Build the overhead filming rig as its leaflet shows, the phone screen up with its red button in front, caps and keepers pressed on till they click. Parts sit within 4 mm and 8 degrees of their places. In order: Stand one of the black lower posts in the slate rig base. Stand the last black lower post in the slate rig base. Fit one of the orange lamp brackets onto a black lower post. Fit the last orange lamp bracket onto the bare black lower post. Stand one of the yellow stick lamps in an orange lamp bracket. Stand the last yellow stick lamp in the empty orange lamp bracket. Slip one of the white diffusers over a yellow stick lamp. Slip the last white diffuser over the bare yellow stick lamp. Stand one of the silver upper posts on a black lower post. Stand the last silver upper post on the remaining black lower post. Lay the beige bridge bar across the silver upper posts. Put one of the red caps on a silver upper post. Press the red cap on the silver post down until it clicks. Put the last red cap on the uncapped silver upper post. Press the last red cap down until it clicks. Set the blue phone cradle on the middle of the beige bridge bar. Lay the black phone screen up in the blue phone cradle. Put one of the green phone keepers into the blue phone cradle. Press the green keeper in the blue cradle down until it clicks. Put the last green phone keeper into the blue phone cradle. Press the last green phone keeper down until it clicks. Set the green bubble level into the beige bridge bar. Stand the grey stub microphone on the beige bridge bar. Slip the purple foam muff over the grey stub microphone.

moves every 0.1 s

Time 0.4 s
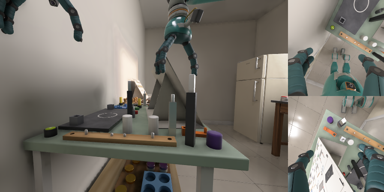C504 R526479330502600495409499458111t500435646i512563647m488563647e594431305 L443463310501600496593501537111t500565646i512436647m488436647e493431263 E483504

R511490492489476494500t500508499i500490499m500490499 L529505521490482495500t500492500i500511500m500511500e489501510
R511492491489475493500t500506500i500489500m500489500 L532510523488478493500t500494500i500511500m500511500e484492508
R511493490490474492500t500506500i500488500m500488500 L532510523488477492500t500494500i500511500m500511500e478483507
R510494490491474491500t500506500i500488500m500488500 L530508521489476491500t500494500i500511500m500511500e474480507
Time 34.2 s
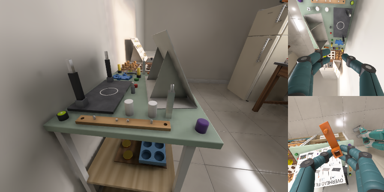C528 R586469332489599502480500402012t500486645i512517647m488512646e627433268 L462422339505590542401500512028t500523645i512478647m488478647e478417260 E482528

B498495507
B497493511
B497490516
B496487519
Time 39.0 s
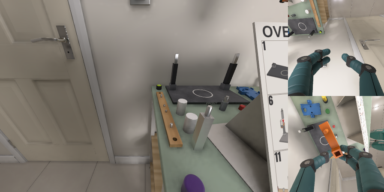C528 R586469332489599502480500402012t500486645i512517646m488513646e626433268 L462422339505590542401500512028t500523645i512478647m488478647e478417260 E482528

R499500500 B500499501
B499498502
B499498504
B499497505
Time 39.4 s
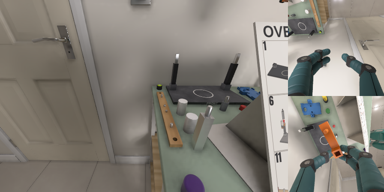C528 R586469332489599502480500402012t500486645i512517646m488513646e626433268 L462422339505590542401500512028t500523645i512478647m488478647e478417260 E482528

B499496507
B498495508
B498494509
B498493510
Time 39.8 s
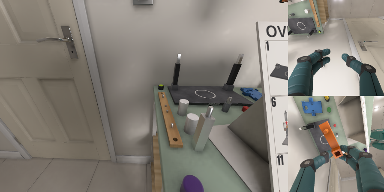C528 R586469332489599502480500402012t500486645i512517646m488513646e626433268 L462422339505590542401500512028t500523645i512478647m488478647e478417260 E482528

B497492511
B497492512
B497492512
B497491513
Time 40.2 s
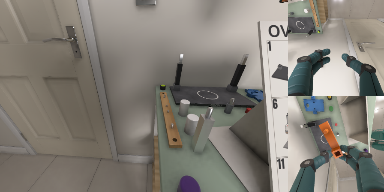C528 R586469332489599502480500402012t500486645i512517646m488513646e626433268 L462422339505590542401500512028t500523645i512478647m488478647e478417260 E482528

B497491514
B497490515
B497490515
B496490515
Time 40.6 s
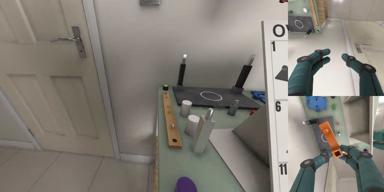C528 R586469332489599502480500402012t500486645i512517646m488513646e626433268 L462422339505590542401500512028t500523645i512478647m488478647e478417260 E482528

B496490515
B497490516
B497490516
B497490516
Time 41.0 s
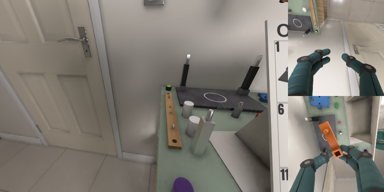C528 R586469332489599502480500402012t500486645i512517646m488513646e626433268 L462422339505590542401500512028t500523645i512478647m488478647e478417260 E482528

B496490515
B496490514
B497490514
B497491514
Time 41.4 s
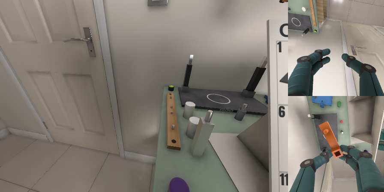C528 R586469332489599502480500402012t500486645i512517646m488513646e626433268 L462422339505590543401500512028t500523645i512478647m488478647e478417260 E482528

B497492513
B498492512
B498493511
B498494510
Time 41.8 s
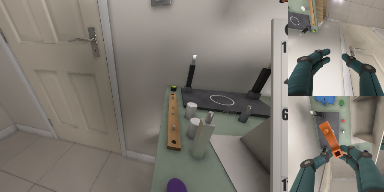C528 R586469332489599502480500402012t500486645i512517646m488513646e626433268 L462422339505590542401500512028t500523645i512478647m488478647e478417260 E482528

B498494508
B498495507
B498496506
B499497506
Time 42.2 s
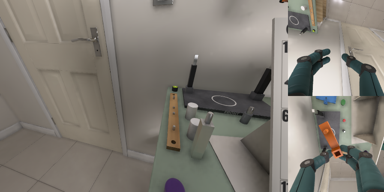C528 R586469332489599502480500402012t500486645i512517646m488513646e626433268 L462422339505590542401500512028t500523645i512478647m488478647e478417260 E482528

B499497504
B499498502
hold
hold
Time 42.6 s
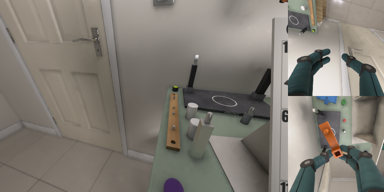C528 R586469332489599502480500402012t500486645i512517646m488513646e626433269 L462422339505590542401500512028t500523645i512478647m488478647e478417260 E482528

hold
hold
hold
hold
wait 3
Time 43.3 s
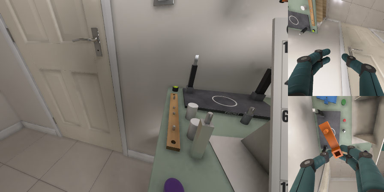C528 R586469332489599502480500402012t500486645i512517646m488513646e627433268 L462422339505590542401500512028t500523645i512478647m488478647e478417260 E482528

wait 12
Rt500508497i500486495
hold
E494497
E473483
E442464
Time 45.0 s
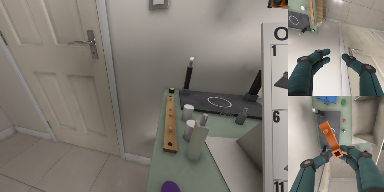C526 R580470337489599501485500401012t500486645i512517646m488513646e624434275 L456423336503590543400500506028t500523645i512478647m488478647e476418258 E479526

E415446
E405440
E417448
E447467
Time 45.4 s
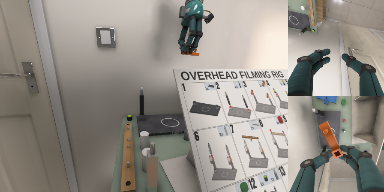C512 R534476357489599497523500403012t500486645i512517646m488513646e597440316 L419429312487590541405500469028t500523645i512478647m488478647e466424246 E457513

hold
hold
hold
hold
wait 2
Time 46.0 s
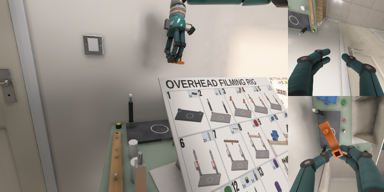C510 R526476359489599496528500404012t500486645i512517646m488513646e592441321 L414429307485590540407500464028t500523645i512478647m488478647e465425244 E454511

R504501506500508500500
R509503512500516499500
R513510516500525499500
R515517518500531498500
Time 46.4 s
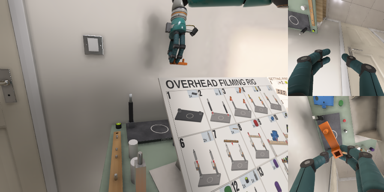C510 R529478363490599498507499400012t500486645i512517646m488513646e593441321 L414429307485590540407500464028t500523645i512478647m488478647e465425244 E454511

R515519518500535498500
R514518517499535498500
R512517515499535499500
R512517515500535499500
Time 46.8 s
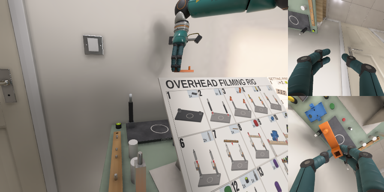C510 R535486370492600501456498410012t500486645i512517646m488513646e594442321 L414429307485590540407500464028t500523645i512478647m488478647e465425244 E454511

R512516515499535499500
R512516515499535499500
R512516516499535499500
R512516516499535500500
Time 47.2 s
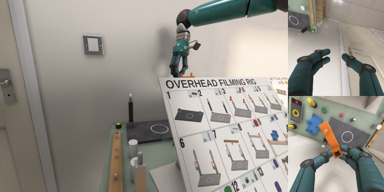C510 R541493377495600503416497445012t500486645i512517646m488513646e594443321 L414429307485590540407500464028t500523645i512478647m488478647e465425244 E454511

R513517516499535500500
R513518517499534500500
R514519518499532500500
R514519517499529500500
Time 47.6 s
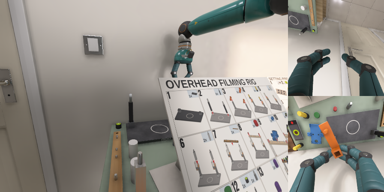C510 R546501385496600502400496493012t500486645i512517646m488513646e592444323 L414429307485590540407500464028t500523645i512478647m488478647e465425244 E454511

R510518512500521501500
R505516506500512501500
R502509502500506500500
R501503501
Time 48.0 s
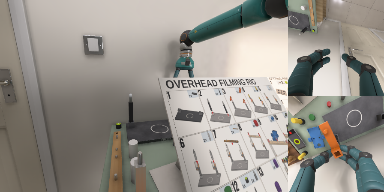C510 R549508388495600502401495515012t500486645i512517646m488513646e591445324 L414429307485590540407500464028t500523645i512478647m488478647e465425244 E454511

hold
R500500500
hold
R499501500501500500500
R499502500502500501500
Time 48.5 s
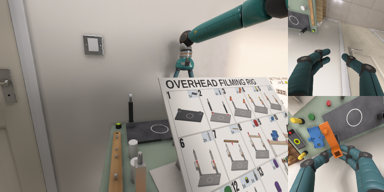C510 R549508388496600504401495515012t500486645i512517646m488513646e592446324 L414429307485590540407500464028t500523645i512478647m488478647e465425244 E454511

R499503500503500501500
R499504500503500501500
R499504500
R499505500
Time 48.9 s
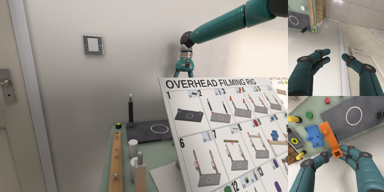C510 R549510389494600507401493515012t500486645i512517646m488513646e593445323 L414429307485590540407500464028t500523645i512478647m488478647e465425244 E454511

R500506500
R500506500
R500505500
R500505500
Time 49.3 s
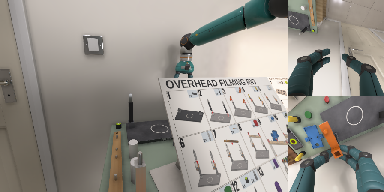C510 R549512389494600507401493515012t500486645i512517646m488513646e593446323 L414429307485590540407500464028t500523645i512478647m488478647e465425244 E454511

R500506500
R499506500
R499506500
R500505499
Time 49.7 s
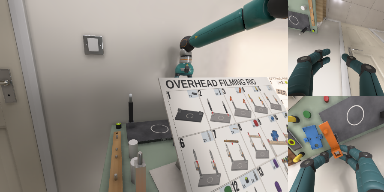C510 R548515389494600507401493515012t500486645i512517646m488513646e593446323 L414429307485590540407500464028t500523645i512478647m488478647e465425244 E454511

R500505499
R500506500
R500506500
R500505500
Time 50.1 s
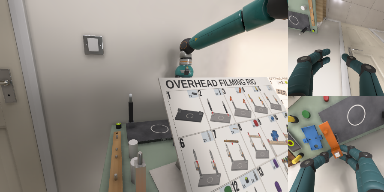C510 R548517388494600507401493515012t500486645i512517646m488513646e592446323 L414429307485590540407500464028t500523645i512478647m488478647e465425244 E454511

R500505500
R500506500
R500506500
R500505500
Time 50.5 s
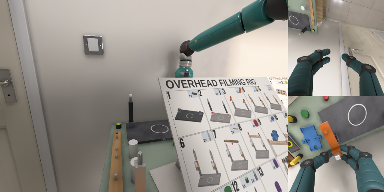C510 R548520389494600507401493515012t500486645i512517646m488513646e592447324 L414429307485590540407500464028t500523645i512478647m488478647e465425244 E454511

R500505500
R500505500
R500503500
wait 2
Rt500504499i500493498m500499500
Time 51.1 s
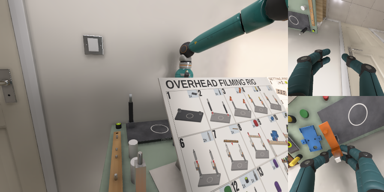C510 R548521389494600507401493515012t500486645i512517646m488513646e592447324 L414430307485590540407500464028t500523645i512478647m488478647e465425245 E454511

Rt500499500i500499500m500499500
R500500500t500498500i500501500m500502500
R500498500t500497500i500503500m500503500
R500488500t500497500i500504500m500505500
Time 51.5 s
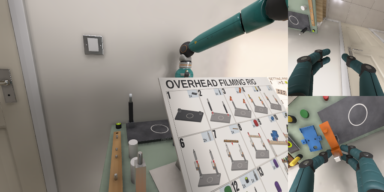C510 R548520388495600507401494515017t500483645i512519647m488515646e592447324 L414430307485590540407500464028t500523645i512478647m488478647e465425244 E454511

R500475501t500493500i500507500m500509500
R501464500t500493500i500505500
R505457499499499499500i500502500m500506500
R513450498m500503501
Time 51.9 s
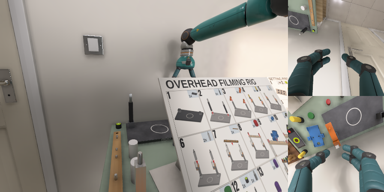C510 R550504388495600506401494514031t500476645i512524647m488523646e593445322 L414429307485590540407500464028t500523645i512478647m488478647e465425244 E454511

R523448496499499499500
R536454493499498499500
R546463491
R554474489499498500500
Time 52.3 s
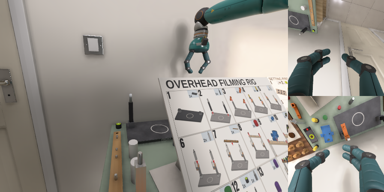C510 R567485385495600505401494512031t500475645i512524647m488524647e599443317 L414429307485590540407500464028t500523645i512478647m488478647e465425244 E454511

R558483488499498499500e522502480
R560489488499497499500e520504481
R559491488499497499500e517503482
R560493487499498498500e515502482
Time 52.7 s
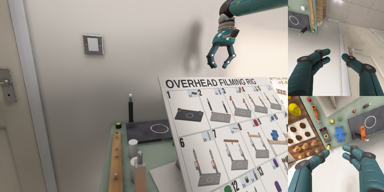C510 R592480379496600504400495508031t500475645i512524647m488524647e608444308 L414429307485590540407500464028t500523645i512478647m488478647e465424245 E454511

R559495485499498499500e514502483
R557506480499497499500e517503478
R549519476499497499500e520506473
R535534472499498499500e522509468
